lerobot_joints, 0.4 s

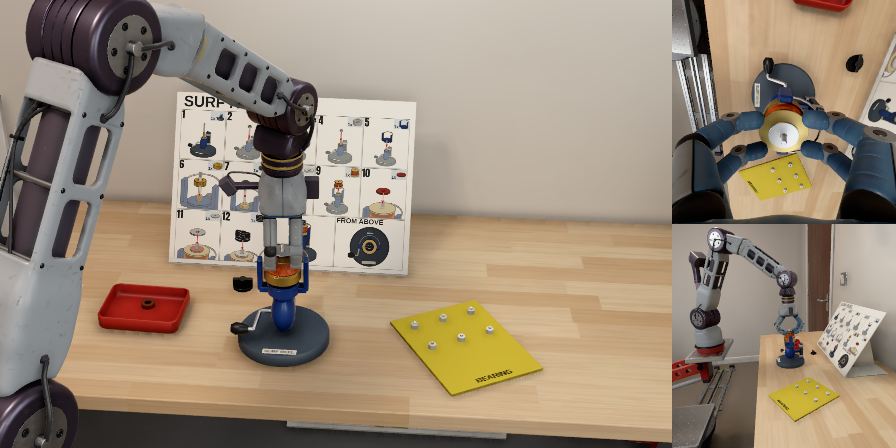R joints 29 22 104 1 54 -37, 765 -256 152, 1 1 -100, 99 13 1, 36, tips 19 -27 130, 18 26 130, -18 26 130, -18 -26 130. Torso joints 334. Camera -517 -414 952, 87 5 -50, 7 -100 1
{"j1.pos": 29.4, "j2.pos": 22.2, "j3.pos": 103.7, "j4.pos": 0.7, "j5.pos": 54.1, "j6.pos": -37.4, "grip.pos": 29, "thumb_x.pos": 18.8, "thumb_y.pos": -26.6, "thumb_z.pos": 129.5, "index_x.pos": 18.4, "index_y.pos": 25.9, "index_z.pos": 129.8, "middle_x.pos": -18.4, "middle_y.pos": 25.6, "middle_z.pos": 130.0, "ring_x.pos": -18.4, "ring_y.pos": -26.1, "ring_z.pos": 129.8, "t1.pos": 333.8}

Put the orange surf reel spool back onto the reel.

{"j1.pos": 29.5, "j2.pos": 22.3, "j3.pos": 103.6, "j4.pos": 0.8, "j5.pos": 54.2, "j6.pos": -37.4, "grip.pos": 32, "thumb_x.pos": 18.9, "thumb_y.pos": -29.3, "thumb_z.pos": 129.7, "index_x.pos": 18.4, "index_y.pos": 28.6, "index_z.pos": 129.9, "middle_x.pos": -18.4, "middle_y.pos": 28.3, "middle_z.pos": 130.2, "ring_x.pos": -18.4, "ring_y.pos": -28.8, "ring_z.pos": 129.9, "t1.pos": 333.7}
